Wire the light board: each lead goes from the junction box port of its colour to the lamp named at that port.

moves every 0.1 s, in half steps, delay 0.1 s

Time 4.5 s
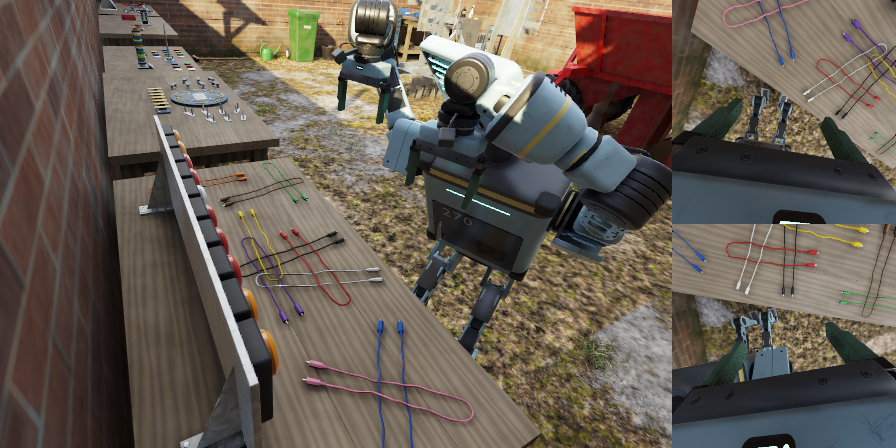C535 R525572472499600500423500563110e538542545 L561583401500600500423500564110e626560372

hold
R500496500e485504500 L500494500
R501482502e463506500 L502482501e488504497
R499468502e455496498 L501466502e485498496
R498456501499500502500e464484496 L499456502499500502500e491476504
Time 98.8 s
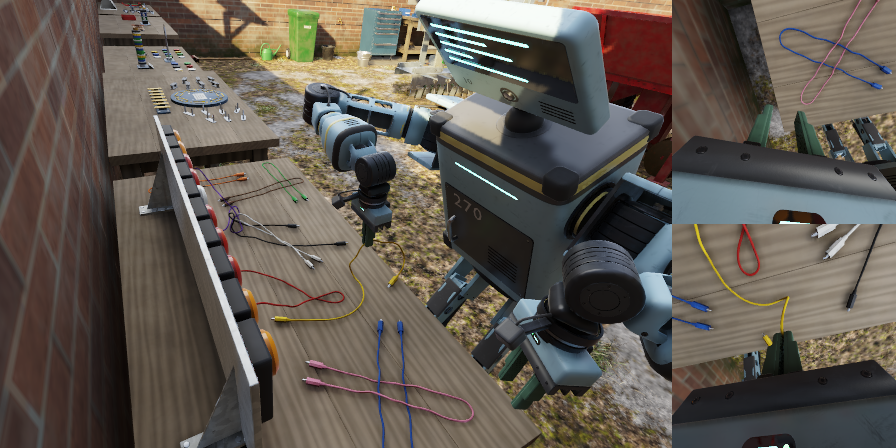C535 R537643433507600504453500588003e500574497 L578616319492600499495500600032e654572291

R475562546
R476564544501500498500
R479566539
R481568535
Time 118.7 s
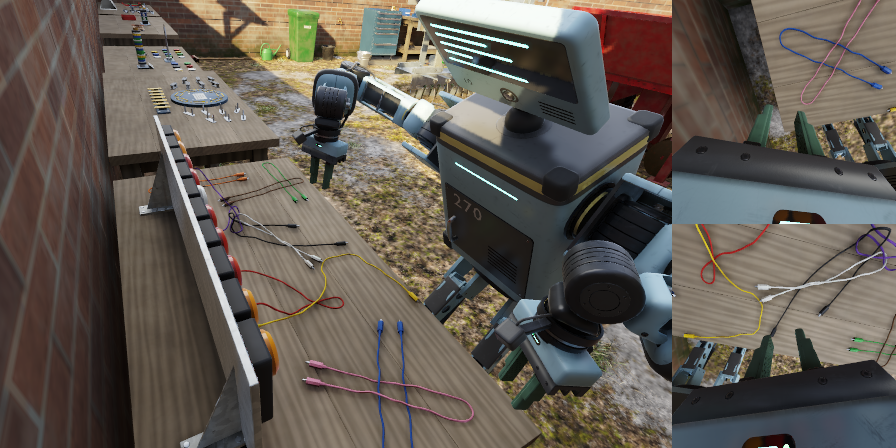C535 R503618461495600493420500560032e522566540 L578616319492600499495500600032e654572291

hold
B498498500
B492492500
B484485500
B476477500
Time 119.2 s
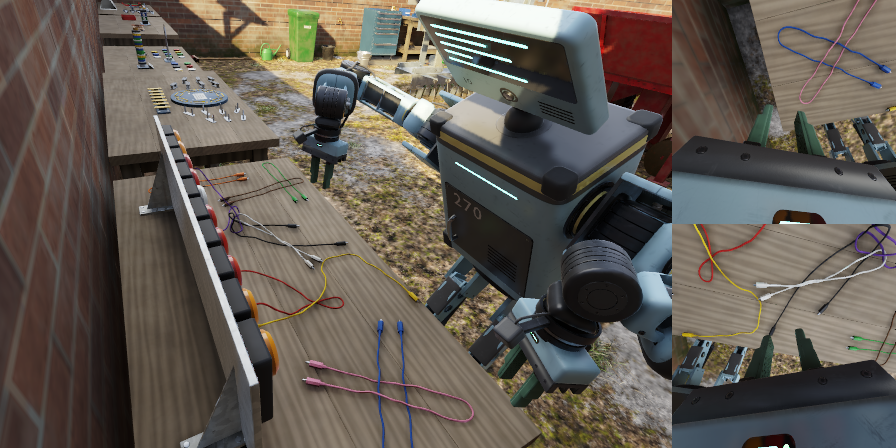C535 R504618464495600494420500560032e523566542 L578617321492600500495500600032e654572293

B471472500
B469470500
B470471500
B474474500
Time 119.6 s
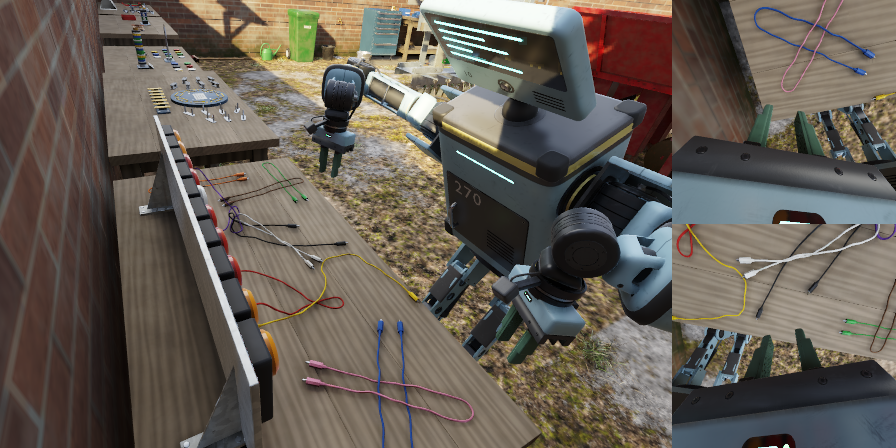C535 R510618482495600493420500560032e528566558 L584616339492600499495501600032e659572309

B480480500
B487487500
hold
hold
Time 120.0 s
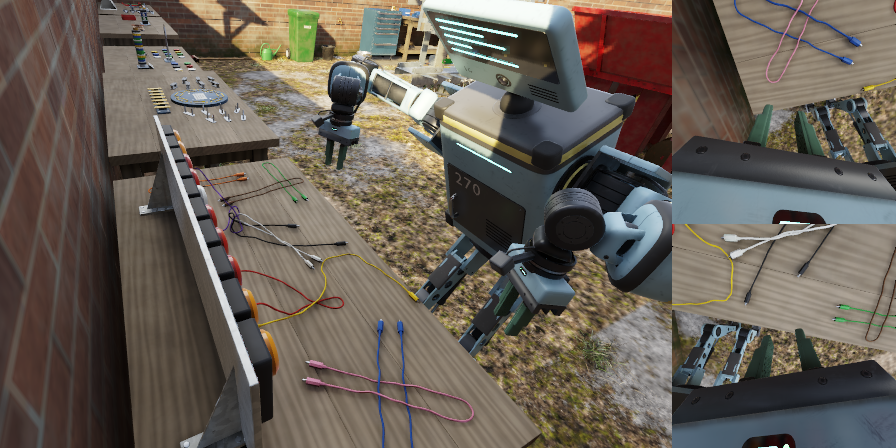C535 R513618493495600493420500560032e532566570 L587616351492600499495501600032e663572322

hold
hold
hold
hold
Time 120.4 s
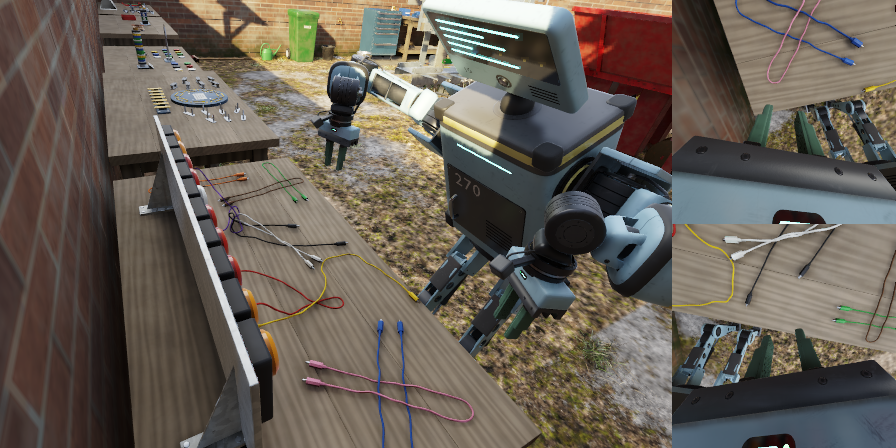C535 R513618492495600493420500560032e531566570 L587616349492600499495500600032e663572322

hold
hold
L492502532500490500500
L484504564499480497500
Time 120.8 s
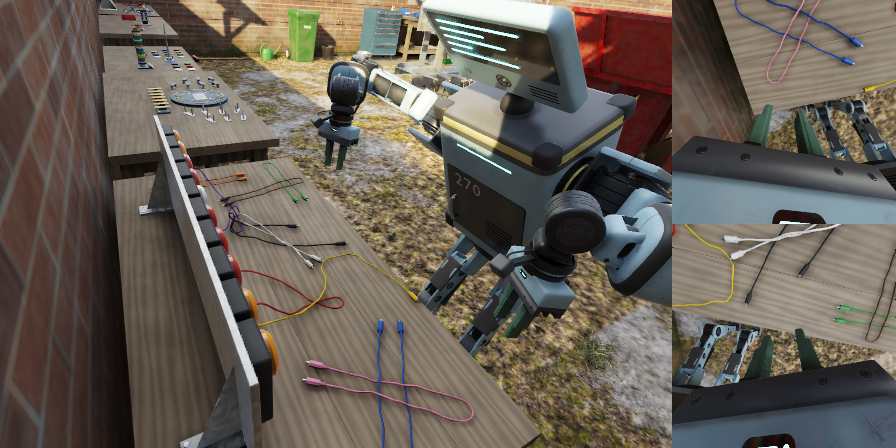C535 R513618492495600493420500560032e531566570 L587616350492600499493500600032e663572322

L479510577497464496500
L477514581497450496500
L479518577497440496500e410470510
L480518571497436496500
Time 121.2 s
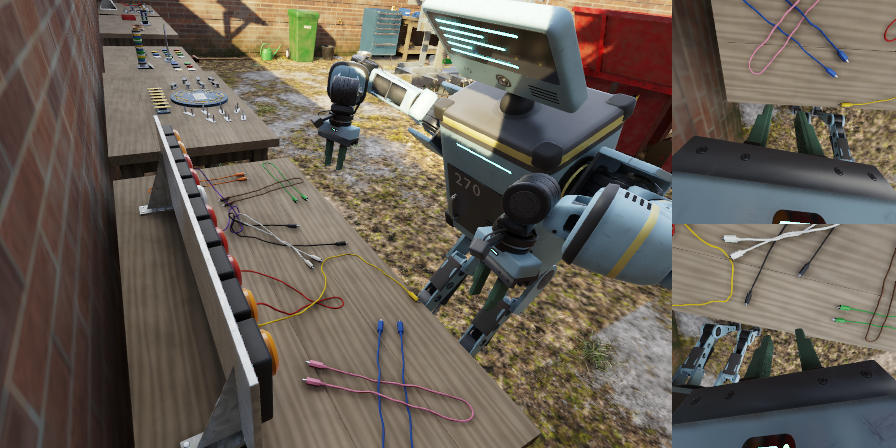C535 R513618492495600493420500560032e531566570 L582619367496600495464503593032e648568322

L482518567496436498500
L484522564494434499500
L484524559493434501500
L485524558493434501500e418482538
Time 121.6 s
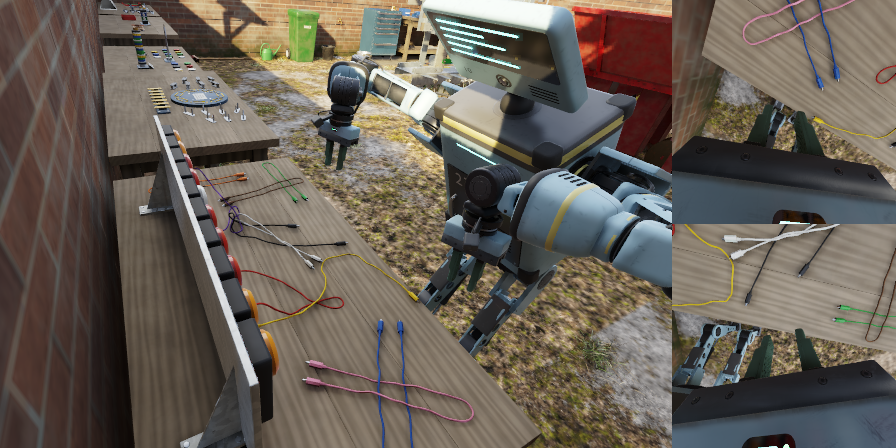C535 R513618492495600493420500560032e531566570 L578624382501599489424508564032e627564326

L485526558491434500500
L484526559490434501500
L485530558489434503500
L484532555488436505500
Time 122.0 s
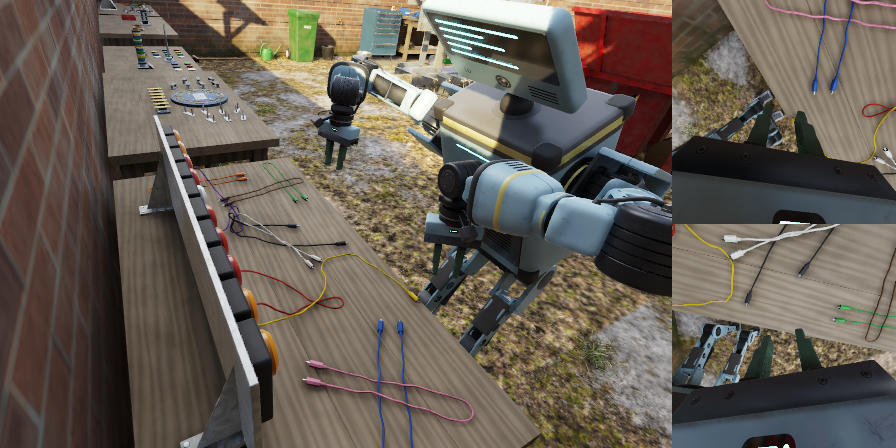C535 R513618492495600493420500560032e531566570 L575630395507598483402511519032e609561336

L485538558487436507500
L484542559487438507500e430506567
L484548559487442507500
L485554558487448507500
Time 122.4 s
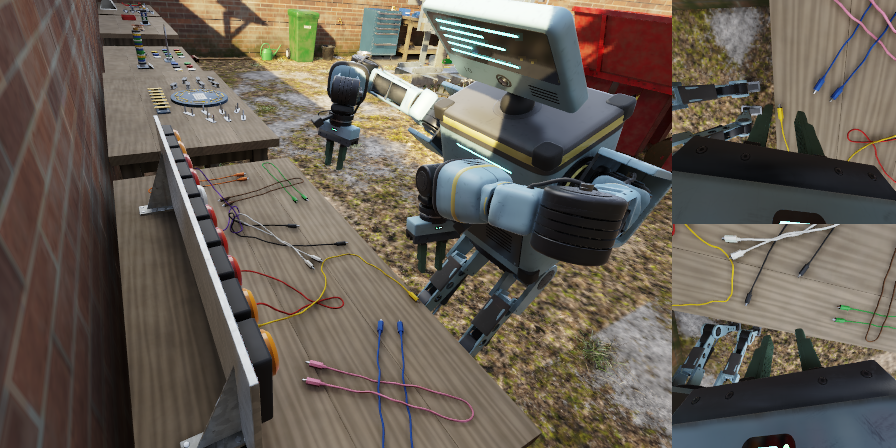C535 R513618492494600493420500560032e531566570 L571638408512597478405505471032e592563349

L486556551491462504500
L490550540496476503500
L495532522499488502500
L499510506499498502500
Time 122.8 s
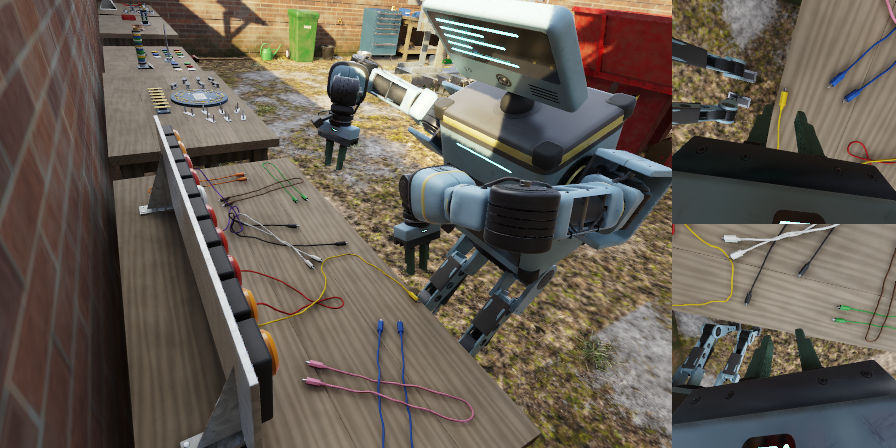C535 R513618492495600493420500560032e531566570 L568650418516596475415501447032e581569362

hold
hold
hold
hold
L503522490485498490500
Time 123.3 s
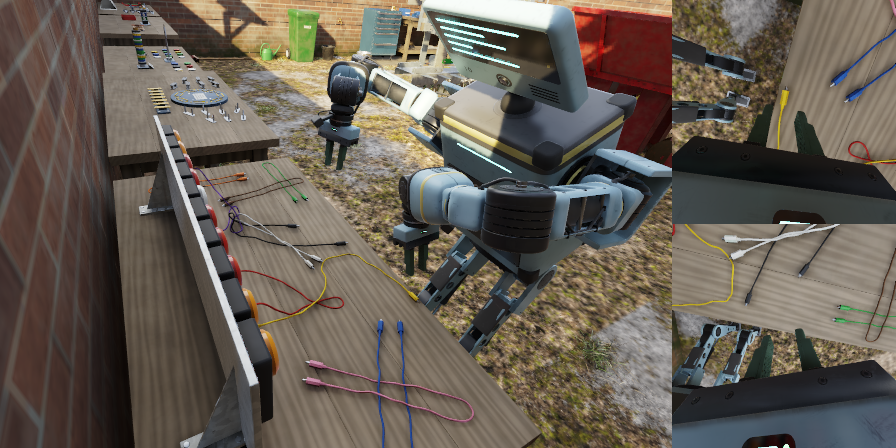C535 R513618492495600493420500560032e532566570 L568650418515596475415500447032e580570363

L506544481472498480500
L507558483468498478500
L507562488471498482500
L504558493481500490500
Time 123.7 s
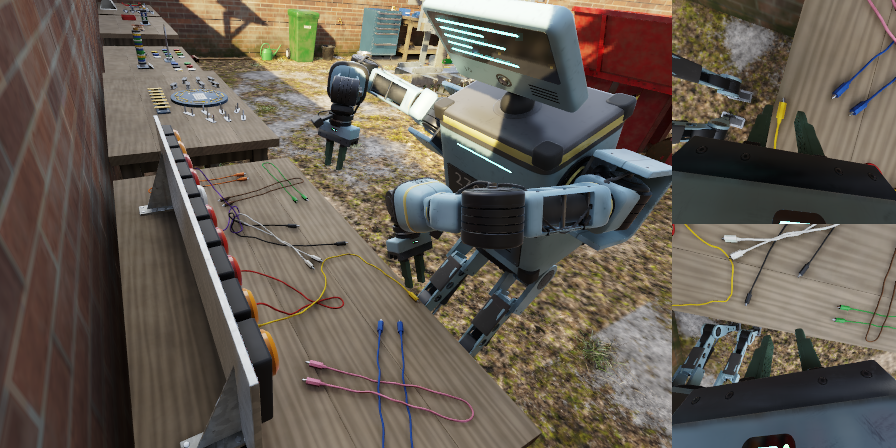C535 R513618492495600493420500560032e532566570 L569660415528586458416501445032e576576371

L502546496
L501528498
L500514500
hold
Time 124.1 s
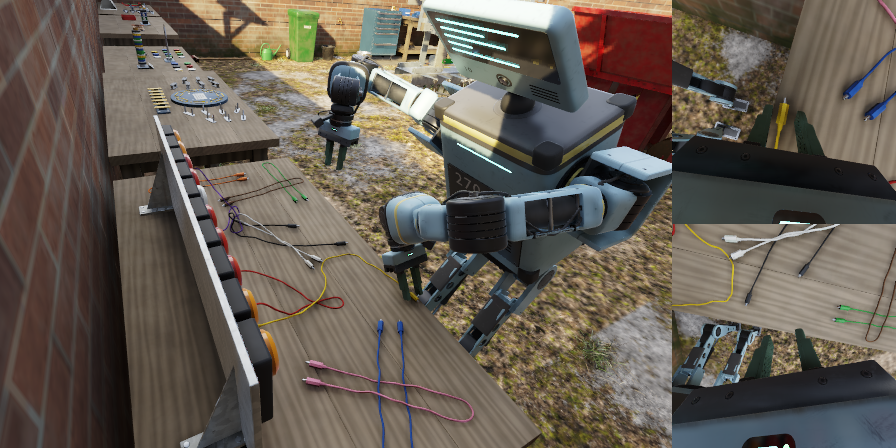C535 R513618492495600493420500560032e532566570 L570669414531583453416500445032e573584377

L500502500
hold
hold
L500504500
L500506500
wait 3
L500506500503500499468
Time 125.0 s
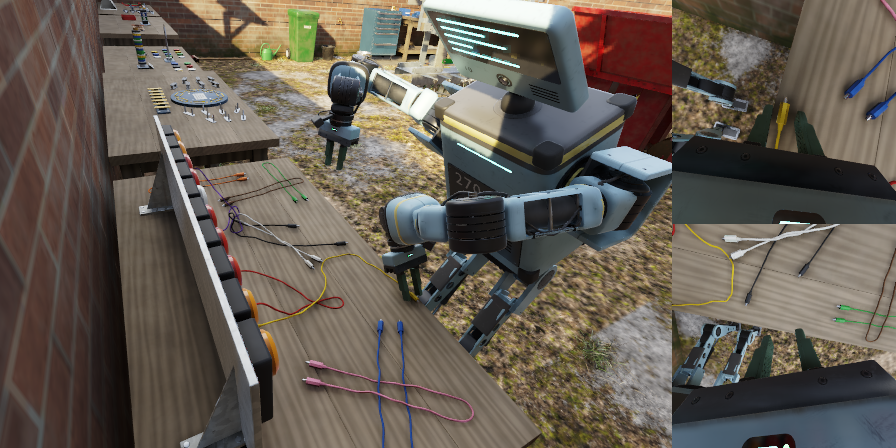C535 R513618492495600493420500560032e532566570 L570669414530583453416499445032e573584377

hold
hold
L505506503501500498500
hold
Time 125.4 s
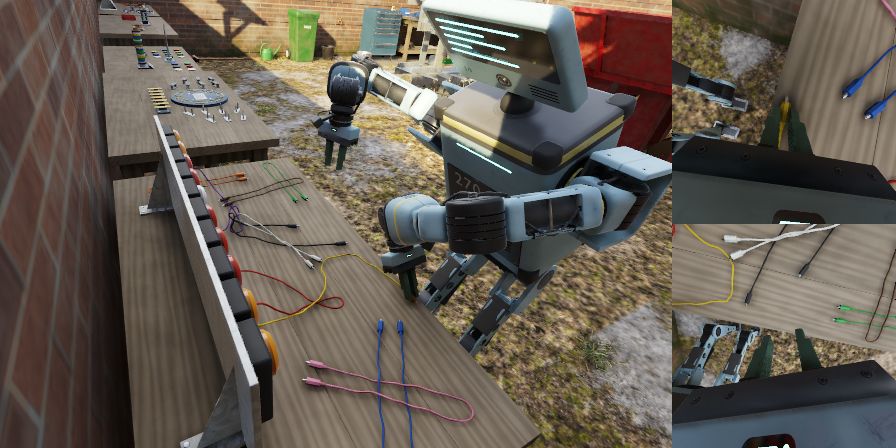C535 R513618492495600493420500560032e531566570 L569669414530583453416499446012e573584377

hold
L501488498
L495452493e503462490
L481418485502504501500
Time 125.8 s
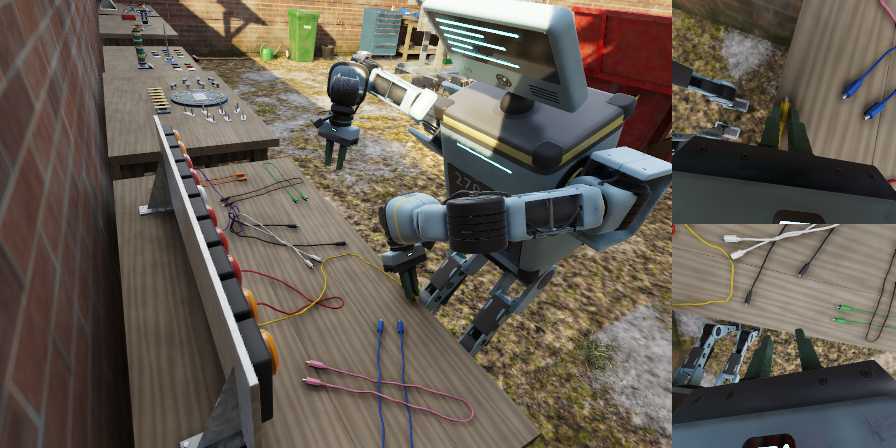C535 R513618492495600493420500560032e532566570 L569667414531583453416500446012e573583377

L468400476506512501500
L456402467509522500500
L448412458511532501500
L441426454513540500500
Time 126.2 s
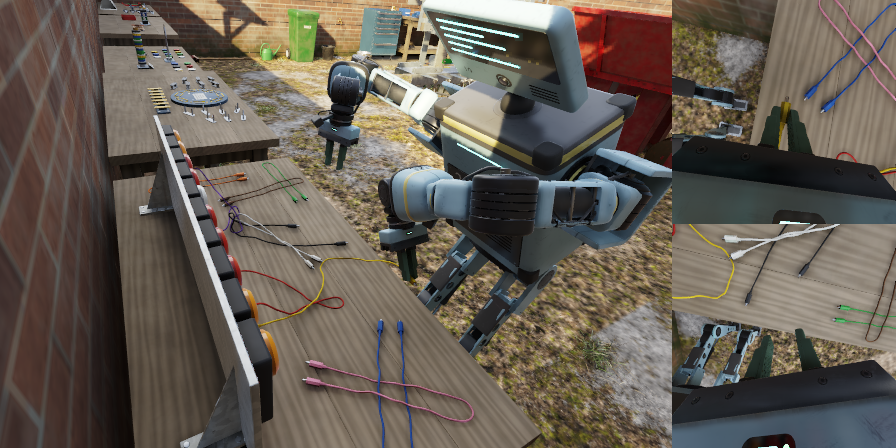C535 R513618492495600493420500560032e532566570 L561646408524586455410502457012e577569370

L437440452514546503500
L435454451512550504500
L434464450510552503500
L432472449509554505500
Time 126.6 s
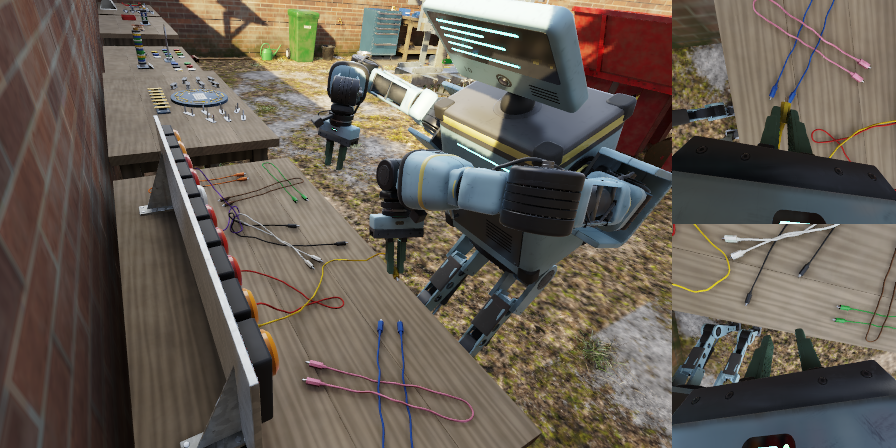C535 R513618492495600493420500560032e532566570 L547633397507590458400503492012e584560360

L432480449506554506500e531488464
L430486448503554506500
L430490448501554507500
L430496448498554508500
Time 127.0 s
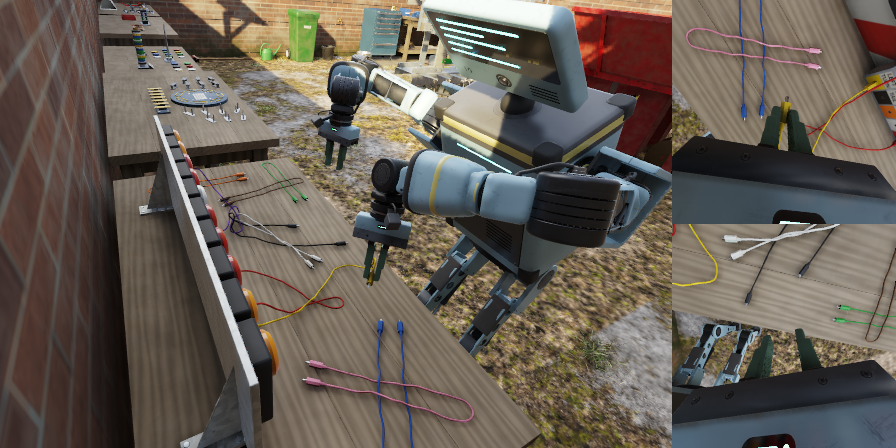C535 R513618492495600493420500560032e532566570 L532629386487592463405499532012e590558352

L428502445493554508500
L426506444491552509500
L423510445491550509500
L420516443490548510500
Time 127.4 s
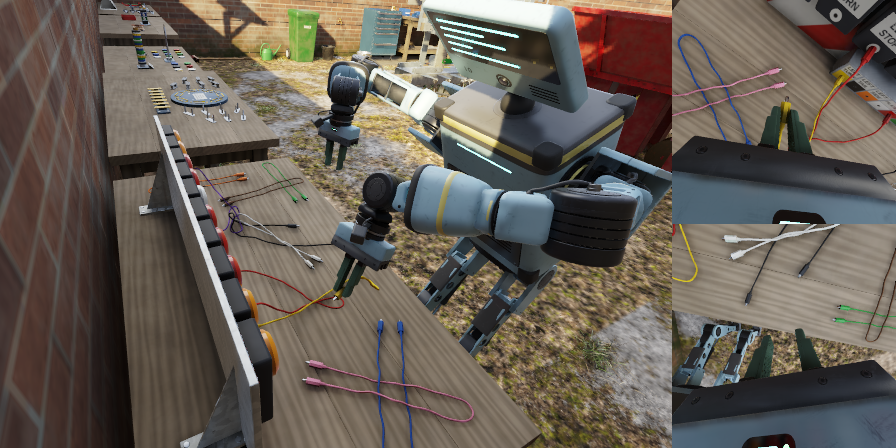C535 R513618492495600493420500560032e532566570 L516629373467589468426497567012e594562347

L414522440488544509500e495528497
L412526441489536508500e484530509
L412532443492524507500
L423532449493514505500
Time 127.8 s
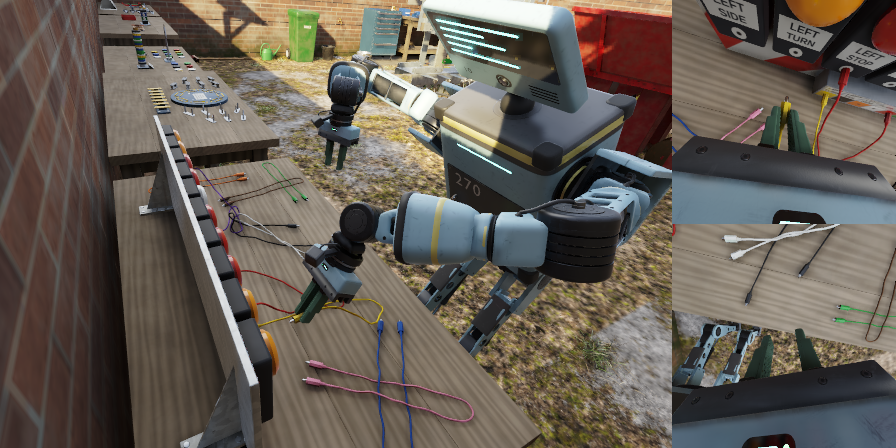C535 R513618492494600493420500560032e532566570 L497634360453584473449499586012e593568347

L439532462
L460522478
L483510493
hold
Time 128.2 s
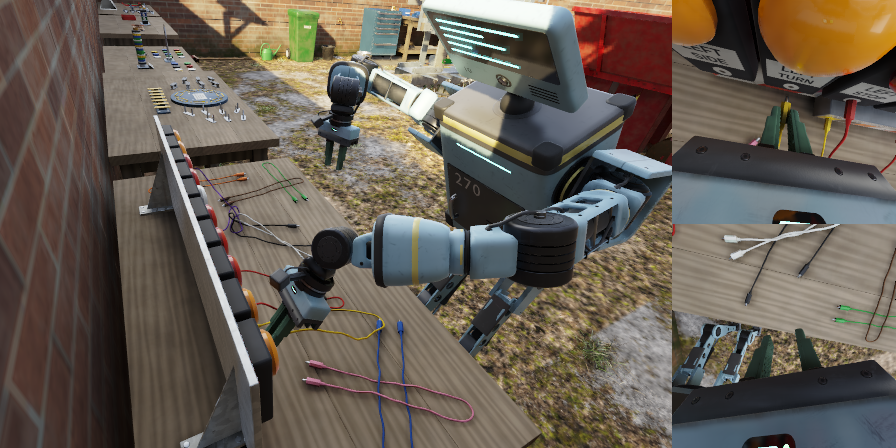C535 R513618492495600493420500560032e531566570 L485639352451583473453501588012e586576352

hold
hold
hold
L494500499
L486498497
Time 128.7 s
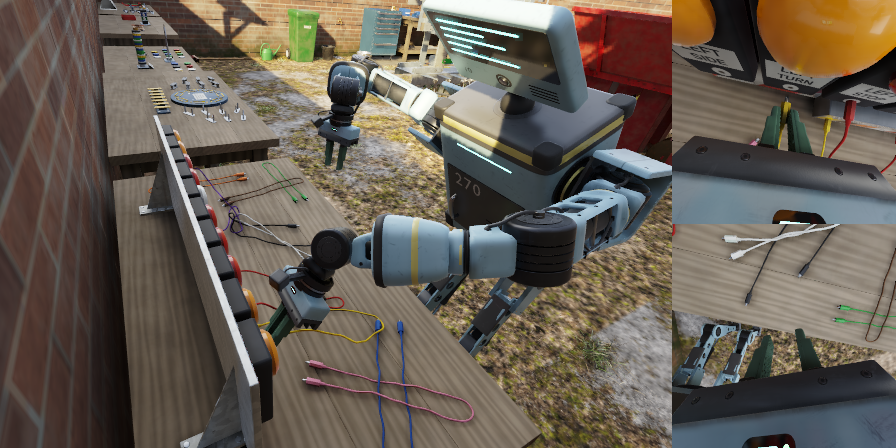C535 R513618492495600493420500560032e532566570 L485639352451583473453500588012e586577353

L485498494
L488500493
L488500493
L488500493
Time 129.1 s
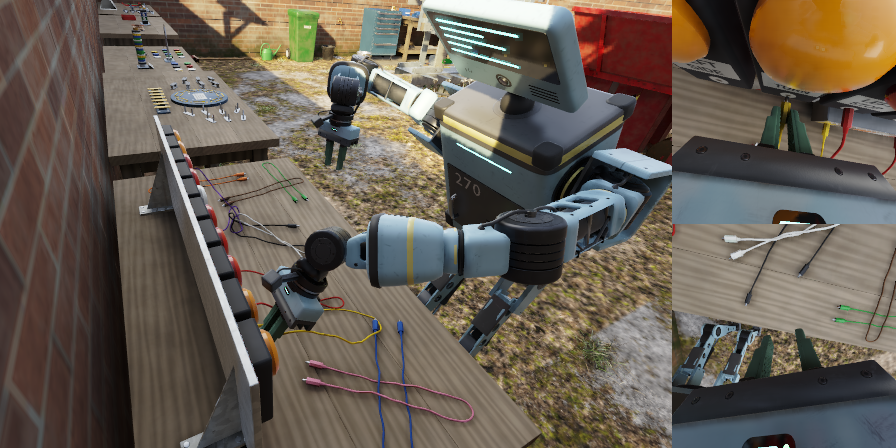C535 R513618492495600493420500560032e532566570 L482639351451583473453500588012e584578355

L486500492
L484500491
L487500491
hold
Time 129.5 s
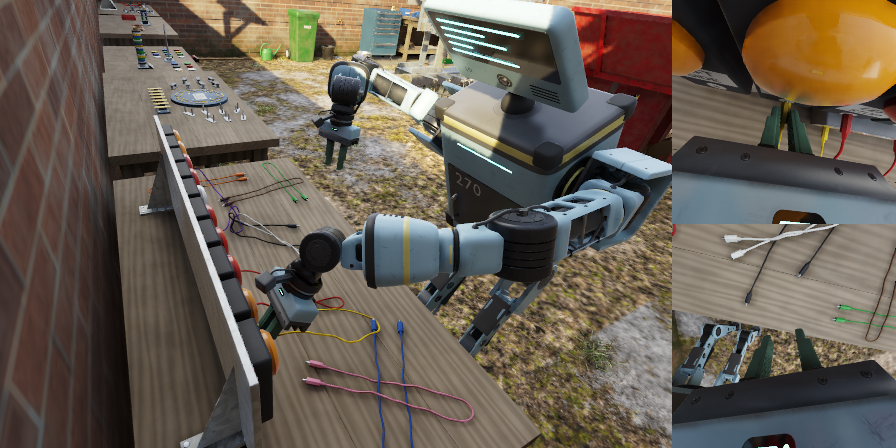C535 R513618492495600493420500560032e532566570 L480639350451583474453500588012e582580358

hold
L484500491
L477500488
L476500485
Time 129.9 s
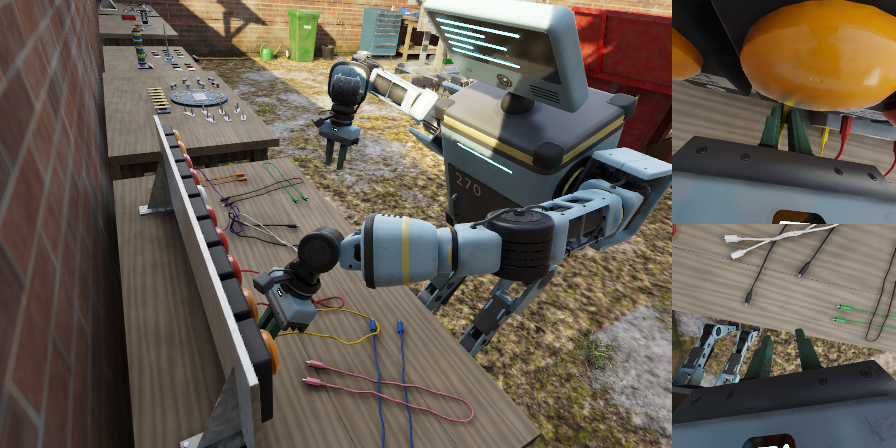C535 R513618492494600493420500560032e531566570 L480639350452584474453500588012e582580359

L480500487
L490500493
L503500499
L504500502
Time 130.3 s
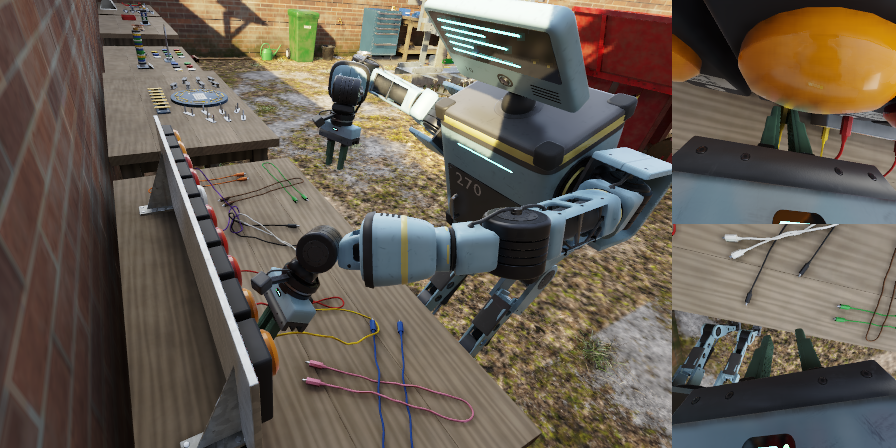C535 R513618492494600493420500560032e532566570 L480639350453584474453500588012e582580359

hold
hold
hold
L502498501500502500520
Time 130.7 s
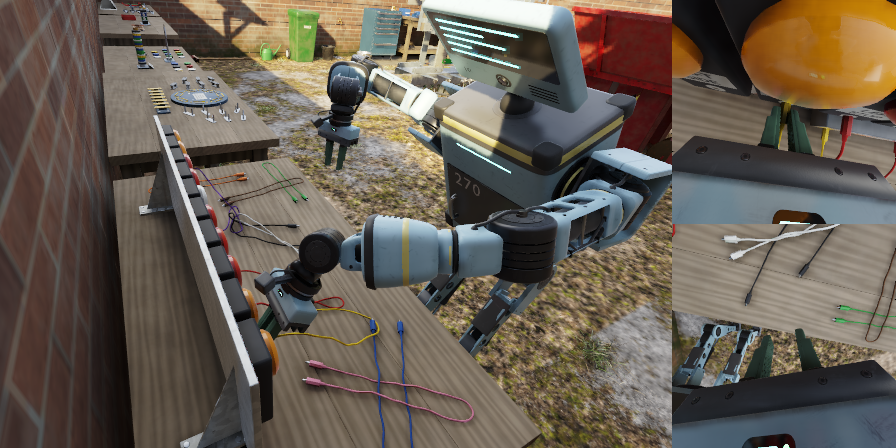C535 R513618492495600493420500560032e531566570 L480639350451583473453500588012e583579357

hold
hold
hold
L505498503
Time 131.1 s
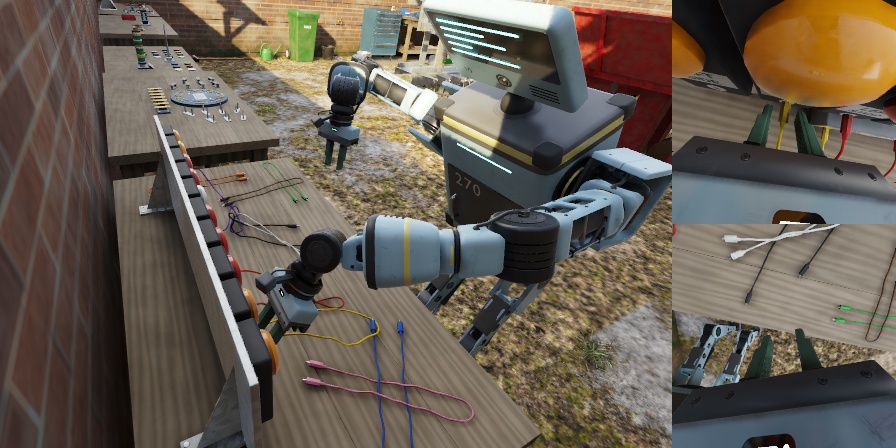C535 R513618492495600493420500560032e532566570 L480638350450583474453500588032e583579357

L528484515
L555466530
L578454540
L588450548
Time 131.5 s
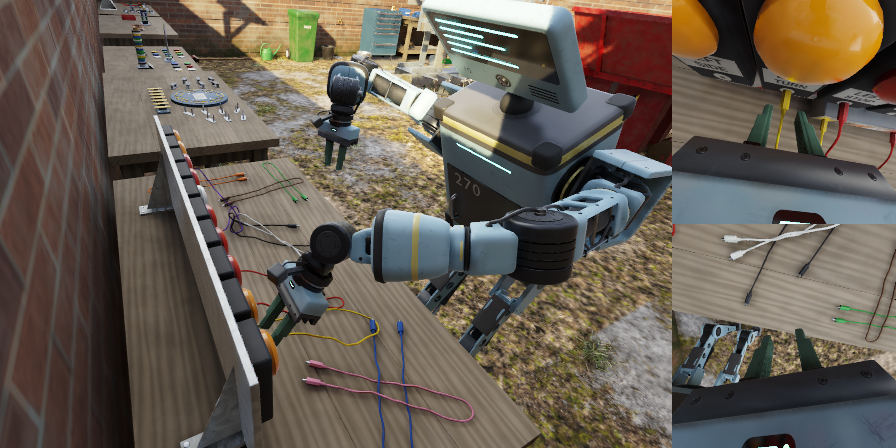C535 R513618492495600493420500560032e532566570 L486635354450583474453500588032e588574351

L572450539e541446470
L546456525
L521476511
L507494504
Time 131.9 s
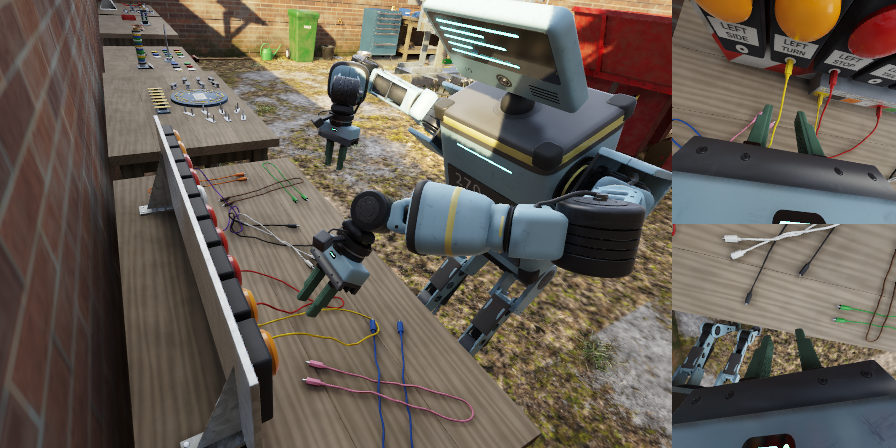C535 R513618492495600493420500560032e532566570 L502625362450583473453501588032e597563344

hold
hold
hold
B501499500
B502495500
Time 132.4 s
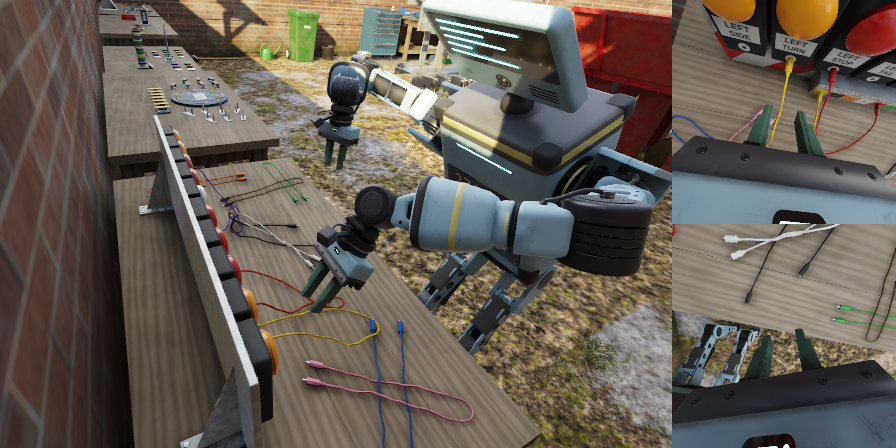C535 R513618492495600493420500560032e532566570 L502624362451583474453500588032e598562344

B504490500
B506484500
B509479500
B511475500
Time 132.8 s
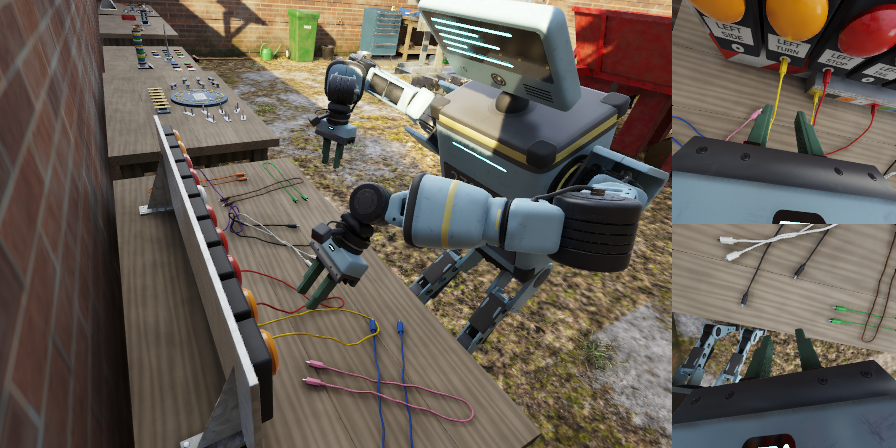C535 R510618494494600493420500560032e528566573 L499624365451583474453500588032e594562346

L497500501 B512472500
B513469500
B513467500
B514465500
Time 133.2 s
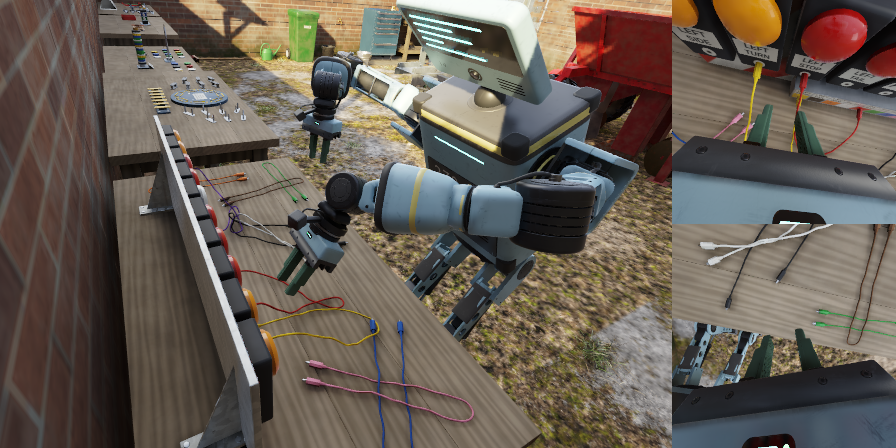C535 R499618503495600493420500560032e518566581 L489624373451583474453500588032e584562355

L500500500 B515464500
B515465500
B514466500
B513468500
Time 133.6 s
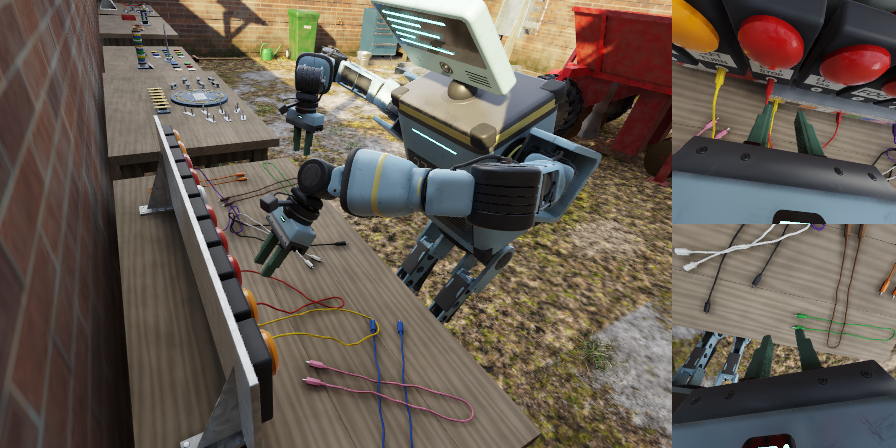C535 R485618514495600493420500560032e504566592 L475624384451583474453501588032e570562366

B512471500
B511474500
L501500498502500501500 B509477500
B507481500
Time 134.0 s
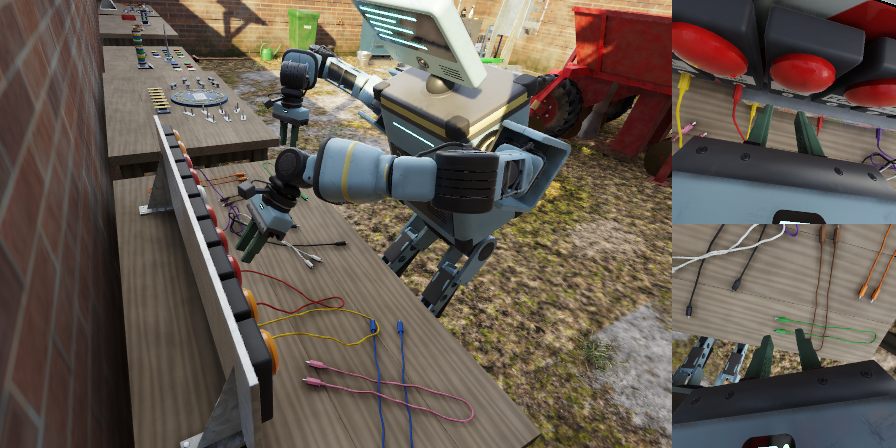C535 R474618523495600493420500560032e493566601 L464624393451583473453501588032e559562375

B506487500
B504493500
hold
hold
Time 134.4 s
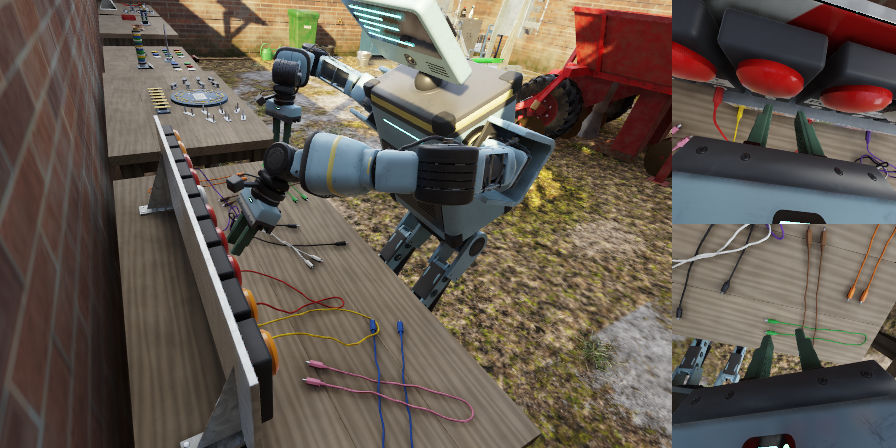C535 R469618527495600493420500560032e488566606 L459624398451583474453500588032e554562379

hold
hold
hold
hold
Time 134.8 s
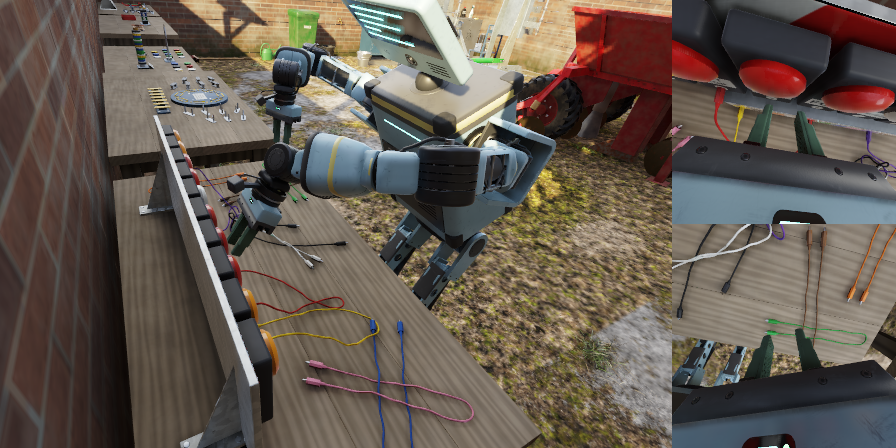C535 R469618527495600493420500560032e488566605 L459624397450583474453500588032e554562379

hold
L504500505
L523500521504492500500
L543500542510484499500
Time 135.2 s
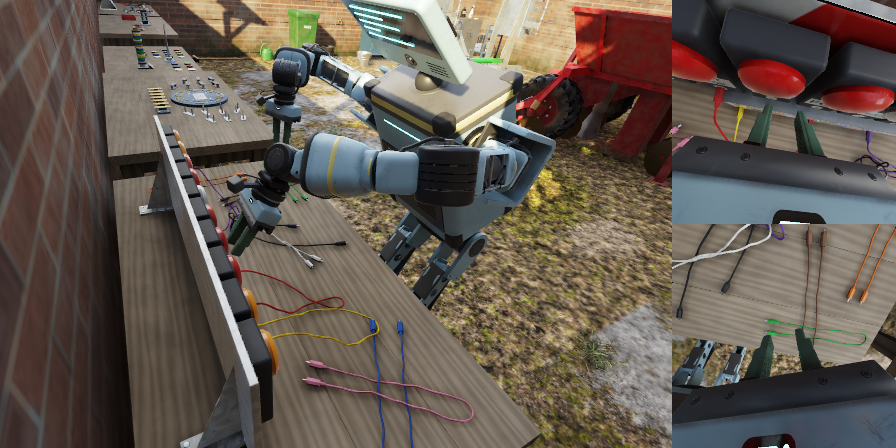C535 R469618527495600493420500560032e488566605 L459624398450583474453500588032e554562379

L553500554516470495500
L556502556523456492500
L553504554524450490500
L548506549523446492500e482494517
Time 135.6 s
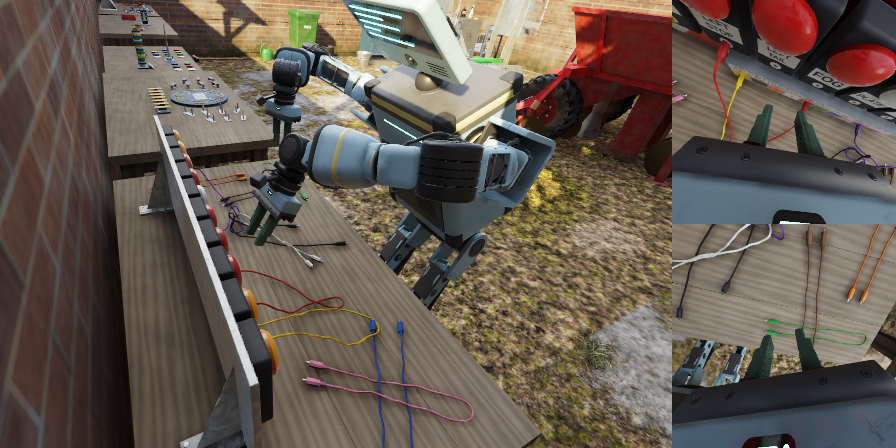C535 R469618527495600493420500560032e488566605 L470624408459587474435491575032e555560379

L543506546521442491500e480494521
L541506543519440490500e477498522
L539508542516440491500e477500522
L537508541514438492500e477500522
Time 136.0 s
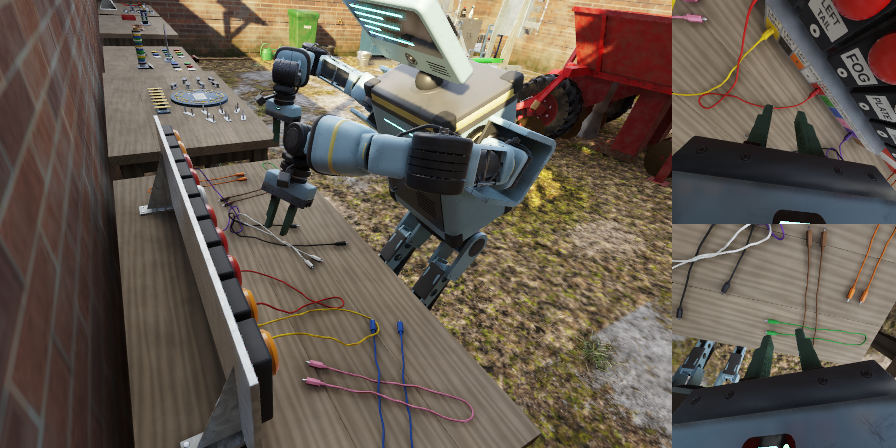C535 R469618527495600493420500560032e488566605 L480625419476594475409487539032e551559383

L536508538510438490500e478500524
L535510537507438490500e478502524
L535512537505436491500e477504526
L534514539503438490500e476506528
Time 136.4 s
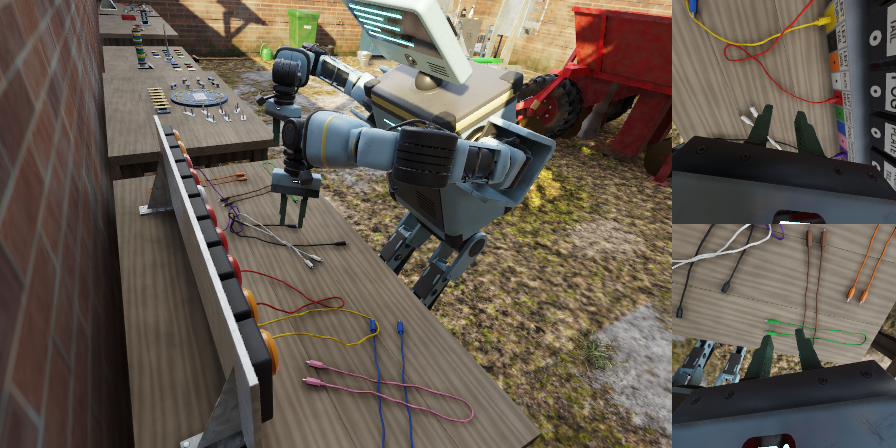C535 R469618527495600493420500560032e488566605 L488627428495597476401492491032e546559388

L532516538499440490500
L533520536496442491500
L528526533495454493500
L521528528497468494500
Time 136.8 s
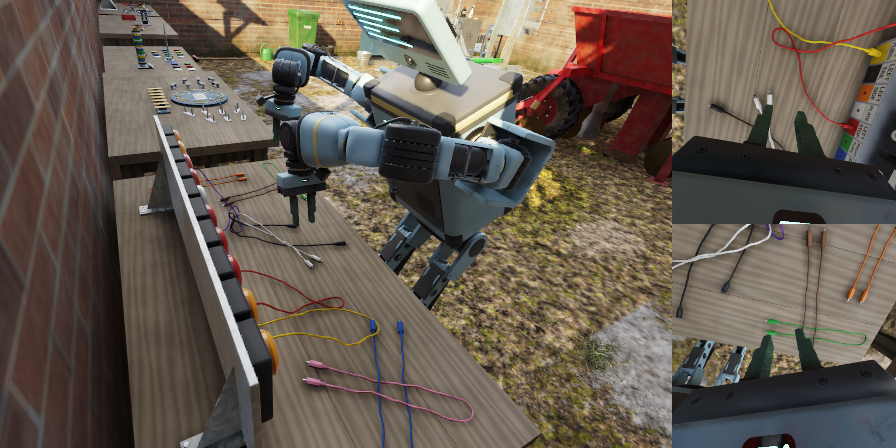C535 R469618527495600493420500560032e488566605 L496631436513596477415499448032e541561394

L513518518499484497500
hold
L500500500500500500500
hold
